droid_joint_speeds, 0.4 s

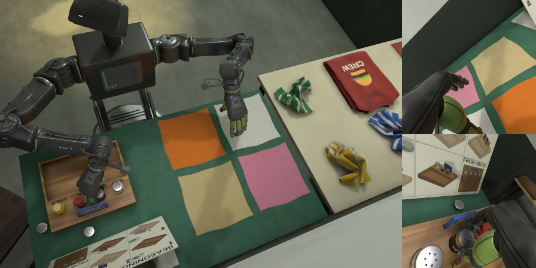R joints 111 39 -109 110 70 -97 118, 496 -218 85, 2 -1 -100, 65 -76 2, 30, tips 15 24 124, 24 69 125, 6 68 125, -10 43 56, -22 42 51. L joints 102 75 -70 118 83 -89 41, 429 330 206, 0 0 -100, -100 0 0, 96, tips 15 12 123, 21 -106 124, 4 -106 125, -13 -107 122, -28 -104 102. Torso joints 281. Base. Camera 862 -83 1216, -37 26 -89, 37 92 11

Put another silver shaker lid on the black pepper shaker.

[-0.02, 0.00, -0.01, 0.00, -0.02, 0.01, 0.01, 0.85, 0.000, 0.010, -0.008, -0.002, -0.008, -0.003, 0.000, -0.006, -0.004, 0.000, 0.000, 0.000, 0.000, 0.000, 0.000, 0.00, 0.00, 0.00, 0.00, 0.00, 0.00, 0.00, 0.00, 0.000, 0.000, 0.000, 0.000, 0.000, 0.000, 0.000, 0.000, 0.000, 0.000, 0.000, 0.000, 0.000, 0.000, 0.000, 0.000, 0.000, 0.000, 0.000]
